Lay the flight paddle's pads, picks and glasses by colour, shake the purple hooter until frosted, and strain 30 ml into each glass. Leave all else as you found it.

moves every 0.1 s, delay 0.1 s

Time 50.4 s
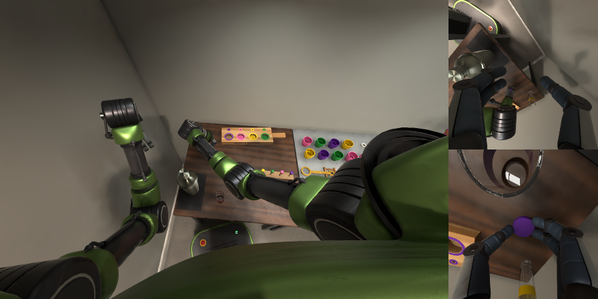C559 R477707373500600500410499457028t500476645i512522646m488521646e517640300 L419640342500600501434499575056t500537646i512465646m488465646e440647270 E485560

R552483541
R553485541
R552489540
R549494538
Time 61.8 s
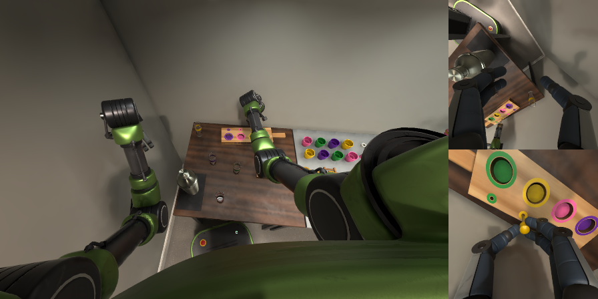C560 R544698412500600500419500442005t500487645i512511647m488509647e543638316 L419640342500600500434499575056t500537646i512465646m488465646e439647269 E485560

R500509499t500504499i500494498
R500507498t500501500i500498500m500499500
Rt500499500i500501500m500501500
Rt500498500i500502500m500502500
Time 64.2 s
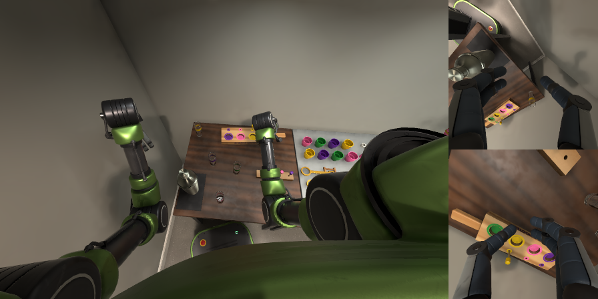C559 R555689370500600501421501438022t500480646i512520647m488520647e549654278 L419641342500600500434500575056t500537646i512465646m488465646e439647270 E485560

R517499432499498500500
R516502433499498500500
R515504437500498500500
R512506449
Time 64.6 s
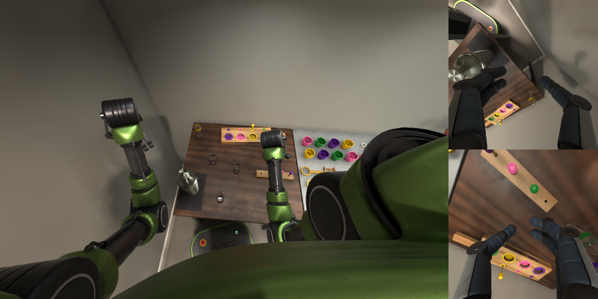C559 R561689348500600500423500436022t500480646i512520647m488520647e551656256 L419640342500600500434500575056t500537646i512465646m488465646e439647270 E485560

R508506464500499500500
R504505480
R502503491
hold
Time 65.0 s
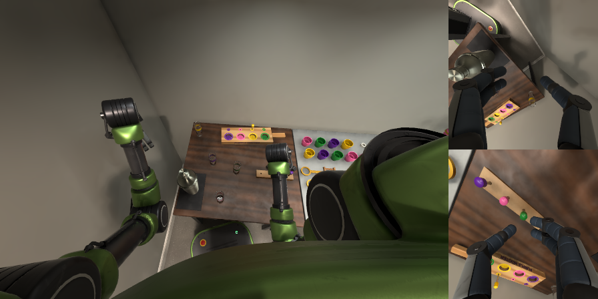C559 R563691337500600501424500435022t500480646i512520647m488520647e551654242 L419640343500600500434499575056t500537646i512465646m488465646e439647270 E485560

hold
hold
hold
R501506498
R501513498
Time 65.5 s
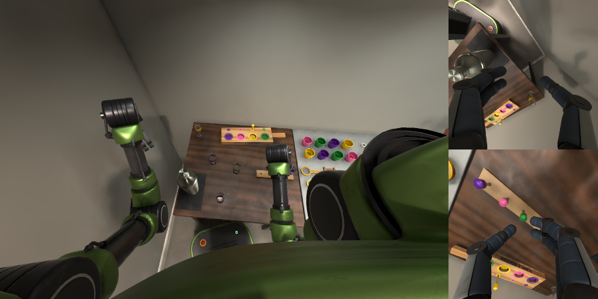C559 R564691337500600500424500435022t500480646i512520647m488520647e551653241 L419641343500600500434499575056t500537646i512465646m488465646e439647270 E485560

R502521498
R501523499
R501523499
R500519499
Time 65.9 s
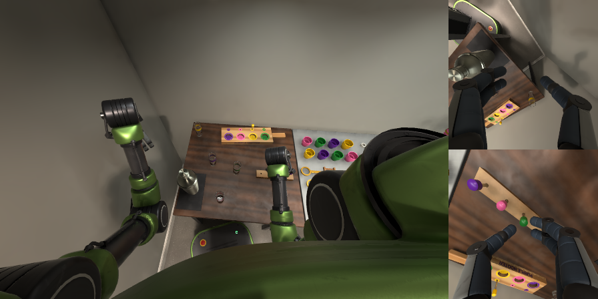C559 R564697336500600500424500435022t500480646i512520647m488520647e551653239 L419641343500600500434499575056t500537646i512465646m488465646e439647270 E485560

R500513498500500500500
hold
hold
Rt500505500i500495500m500495500
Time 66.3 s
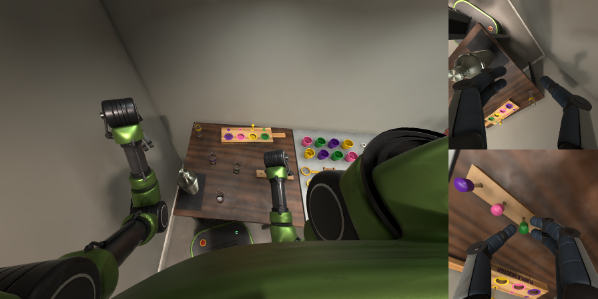C559 R564702336500600500424500435022t500480646i512520647m488520647e551653239 L419641343500600500434499575056t500537646i512465646m488465646e439647270 E485560

Rt500506500i500494500m500494500
Rt500506500m500494500
Rt500506500i500494500m500494500
Rt500506500i500494500m500494500
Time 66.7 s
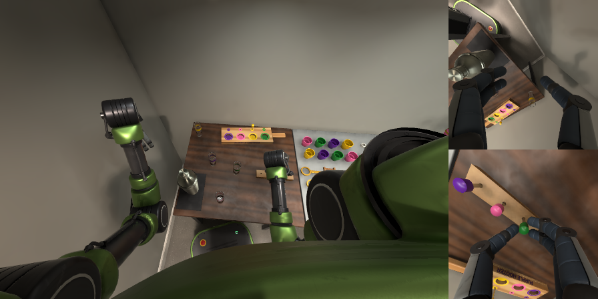C559 R564702336500600500424500435012t500485646i512515647m488515647e551653239 L419641343500600500434499575056t500537646i512465646m488465646e439647270 E485560

Rt500506500i500494500m500494500
Rt500503499i500498499m500497499
Rt500506496i500496497m500495497
R500499500
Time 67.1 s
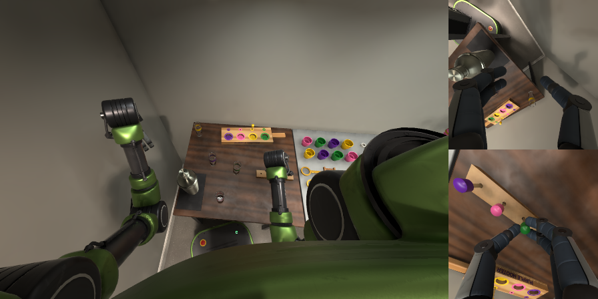C559 R564702336500600500424500435007t500488647i512512648m488512648e551653239 L419641343500600500434499575056t500537646i512465646m488465646e439647270 E485560

R500493500t500506497
R500485500t500505498
R500478501
R500474506
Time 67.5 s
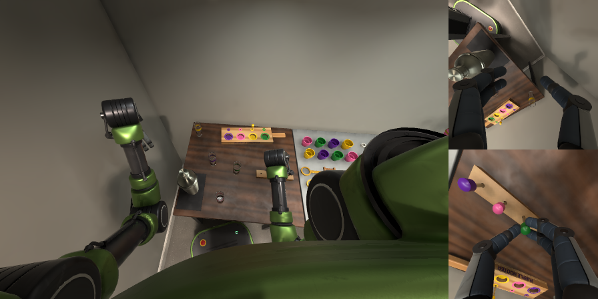C559 R564699336500600500424500435006t500489645i512512646m488511647e551653239 L419641343500600500434499575056t500537646i512465646m488465646e439647270 E485560

R501475522500501500500
R501479541500502500500
R501485558501503500500
R500489567501504500500
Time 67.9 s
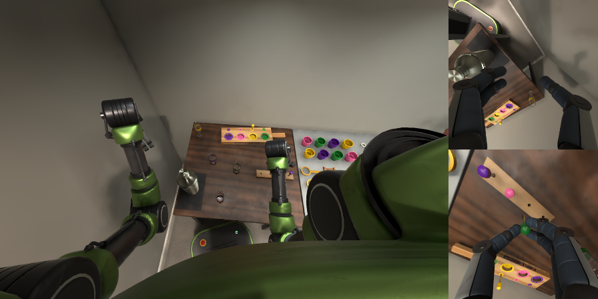C559 R564692345500600500423500436006t500489645i512512646m488511647e551655247 L419640343500600501434499575056t500537646i512465646m488465646e439647271 E485560

R500491571502505500500
R500493572502506500500
R500494571502506500500
R501496571502506500500
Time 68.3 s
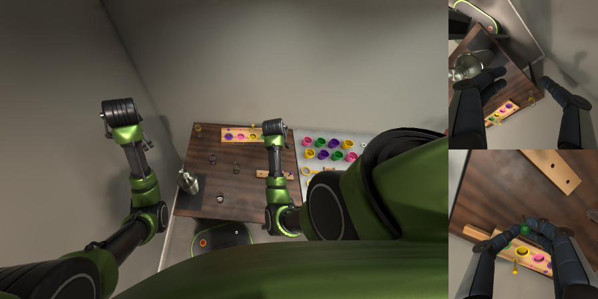C559 R564689368500600501419501441006t500489645i512512646m488511647e551655270 L419641342500600500434499575056t500537646i512465646m488465646e439647270 E485560

R501497572502505500500
R500499572503505500500
R500501571503505500500
R500504567502504499500
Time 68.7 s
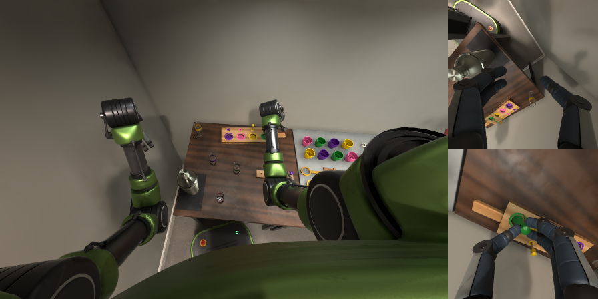C559 R564689393500600503416501446006t500489645i512512646m488511647e551650293 L419641342500600500434499575056t500537646i512465646m488465646e439647270 E485560

R500506553502503499500
R499507538
R499505520501501500500
hold
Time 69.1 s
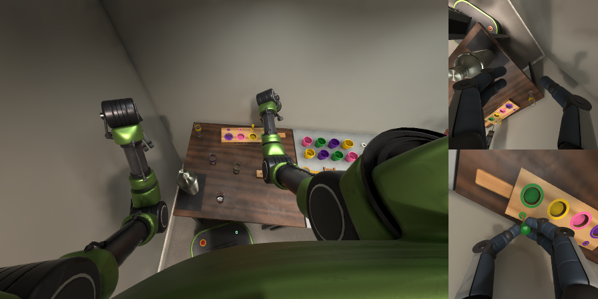C560 R564691410501600504414503449006t500489645i512512646m488511647e550641310 L419641342500600500434499575056t500537646i512465646m488465646e439647269 E485560

R500500501
R500499499501500500500
hold
hold
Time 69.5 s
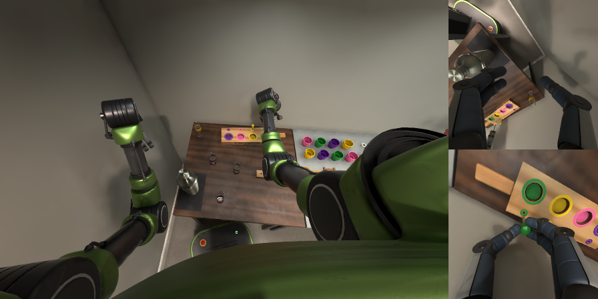C559 R564692411500600505414503449006t500489645i512512646m488511647e550640313 L419640342500600500434499575056t500537646i512465646m488465646e439647270 E485560

R499504499
R498508499
R498511499
R499511500
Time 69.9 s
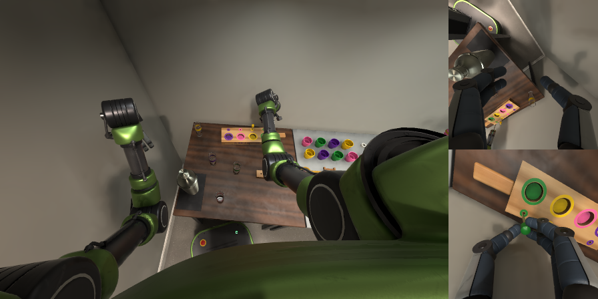C560 R564694411500600505414503449006t500489645i512512646m488511647e550640313 L419640342500600500434499575056t500537646i512465646m488465646e439647269 E485560

R499510499
R499508499
hold
hold
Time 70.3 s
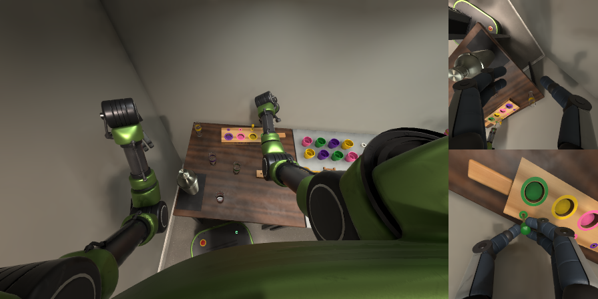C560 R563697412500600505414503449006t500489645i512512646m488511647e550640313 L419640342500600500434499575056t500537646i512465646m488465646e439647269 E485560

hold
R500499499
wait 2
R500502499
R500506499
R500509499
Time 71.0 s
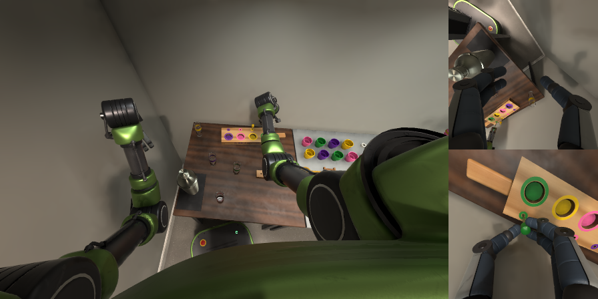C560 R564698412500600505414503449006t500489645i512512646m488511647e550640313 L419640342500600500434499575056t500537646i512465646m488465646e439647269 E485560

R500509499t500503499i500497499m500496499
R500506499t500501500i500499500m500499500
Rt500499500i500501500m500501500
Rt500498500i500502500m500502500
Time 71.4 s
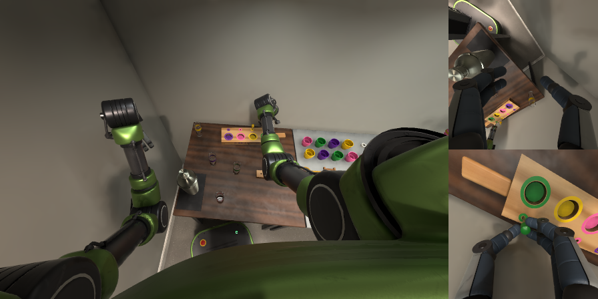C560 R564701412500600505414503449007t500488645i512512647m488512647e550640313 L419640342500600500434499575056t500537646i512465646m488465646e439647269 E485560

Rt500497500i500503500m500503500
hold
hold
Rt500499500m500501500
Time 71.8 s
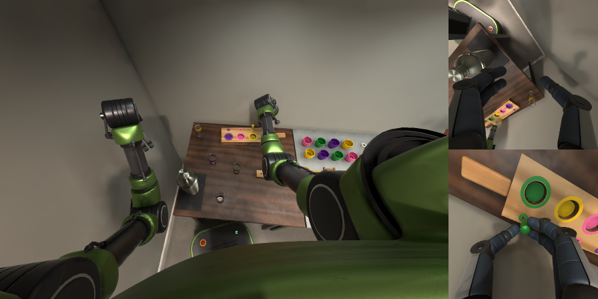C560 R564701412500600505414503449013t500485645i512515647m488515647e550640313 L419640342500600500434499575056t500537646i512465646m488465646e439647269 E485560

R500498498t500499500
R500492498t500499500
R500484496t500496500i500503500m500504500
R502477485t500495500i500504500
R504475471
R507478454499499500500
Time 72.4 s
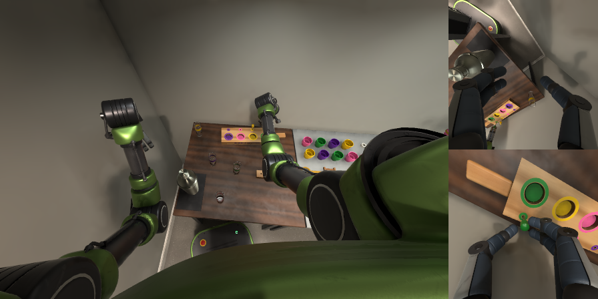C560 R564697410501600505414503449019t500481645i512517647m488517647e550641312 L419641342500600500434499575056t500537646i512465646m488465646e439647269 E485560

R509482442499498500500
R510487435498498500500
R511490433498498500500
R511492432498497500500
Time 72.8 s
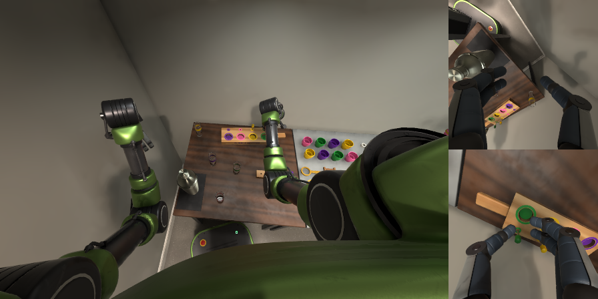C560 R567691394500600505415503448022t500479646i512519647m488519647e551649296 L419640342500600500434499575056t500537646i512465646m488465646e439647270 E485560

R511494432
R511495432498497500500
R511496432
R511498432498497500500
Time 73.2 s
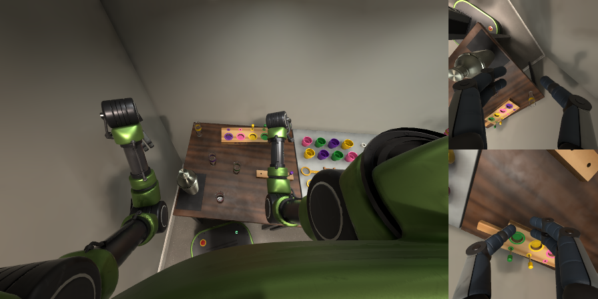C559 R570689372500600503416502445023t500479646i512519647m488519647e552654276 L419641342500600500434500575056t500537646i512465646m488465646e439647270 E485560

R511499432
R510502434498498500500
R509504438499498500500
R507506450
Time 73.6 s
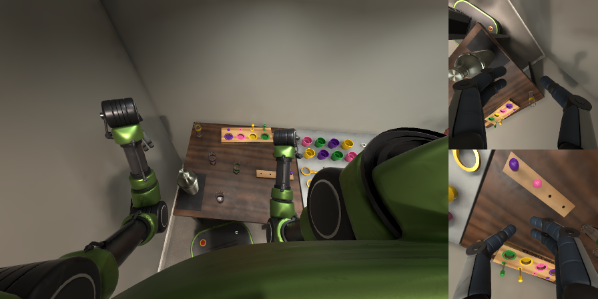C559 R574689350500600502418501443023t500479646i512519647m488519647e550656256 L419640342500600500434499575056t500537646i512465646m488465646e439647270 E485560

R505507464499499500500
R503505479
hold
hold
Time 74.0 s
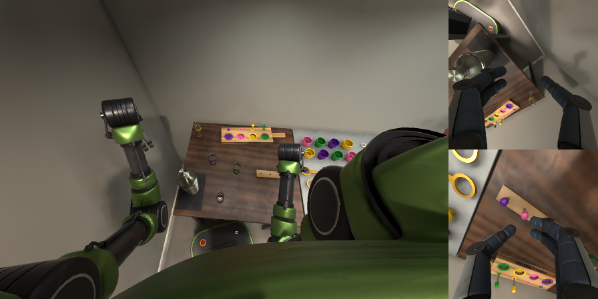C559 R576691337500600501419501442023t500479646i512519647m488519647e548654243 L419640343500600500434499575056t500537646i512465646m488465646e439647270 E485560

hold
hold
hold
R501506499
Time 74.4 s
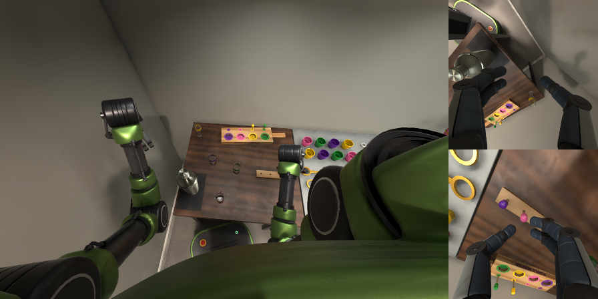C559 R576691336500600500419500442023t500479646i512519647m488519647e547654242 L419641343500600500434499575056t500537646i512465646m488465646e439647270 E485560

R501514499
R501521499
R500523499
R500522498
